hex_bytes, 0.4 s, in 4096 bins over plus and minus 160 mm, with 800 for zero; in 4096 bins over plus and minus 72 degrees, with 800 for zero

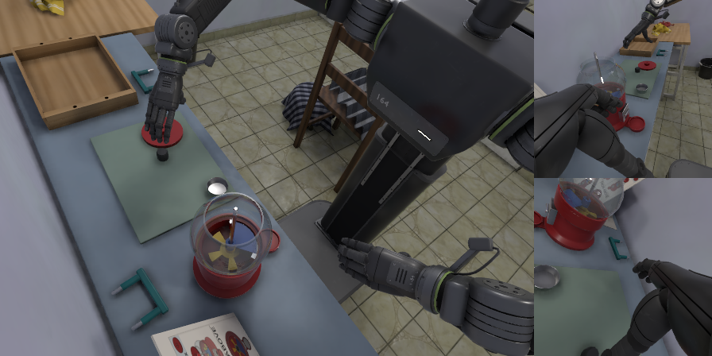R -137 561 545, 1 100 -1, -15 -1 -99, 81, tips 13 -31 88, 18 110 90, 3 111 91, -10 111 88, -26 104 71. L 265 487 213, 12 82 56, 98 0 -22, 81, tips 13 10 103, 18 -89 104, 3 -90 105, -11 -90 102, -24 -88 86. Base. Camera 1528, 13 80 58, 99 -16 0

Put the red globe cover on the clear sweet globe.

5714D7A95800800800000800800800800800800800800800800800800800800800800800800800800800000800800800800800800800800800800800800800800800800800800
